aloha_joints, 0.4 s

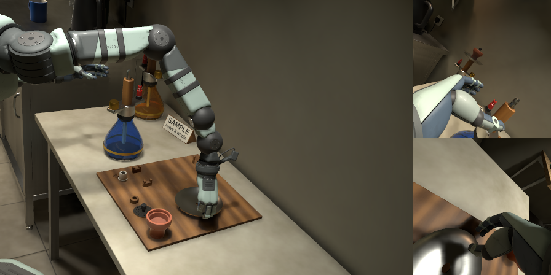R joints 108 40 -43 82 -15 -24 101, 269 -631 53, 28 19 -94, -77 -54 -34, 25, tips 13 20 104, 20 58 106, 6 58 105, -8 34 55. L joints 76 16 54 112 -60 43 -37, 451 -139 270, 16 -99 -1, -99 -16 0, 76, tips 12 5 104, 18 -83 105, 3 -84 105, -10 -83 102. Torso joints 726. Base. Camera -751 -937 834, 84 28 -46, 39 -91 15
[1.335, 0.273, 0.943, 1.951, -1.039, 0.742, -0.638, 0.94, 0.012, 0.005, 0.104, 0.018, -0.083, 0.105, 0.003, -0.084, 0.105, -0.010, -0.083, 0.102, 1.879, 0.699, -0.754, 1.435, -0.261, -0.420, 1.769, 0.32, 0.013, 0.020, 0.104, 0.020, 0.058, 0.106, 0.006, 0.058, 0.105, -0.008, 0.034, 0.055, 0.726, 0.000, 0.000, 0.000]

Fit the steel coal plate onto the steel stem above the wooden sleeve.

[1.336, 0.274, 0.943, 1.951, -1.039, 0.741, -0.637, 0.94, 0.012, 0.005, 0.104, 0.018, -0.084, 0.106, 0.003, -0.084, 0.106, -0.010, -0.083, 0.102, 1.797, 0.720, -0.683, 1.383, -0.241, -0.410, 1.784, 0.31, 0.013, 0.020, 0.104, 0.020, 0.058, 0.106, 0.006, 0.057, 0.105, -0.008, 0.034, 0.055, 0.726, 0.000, 0.000, 0.000]
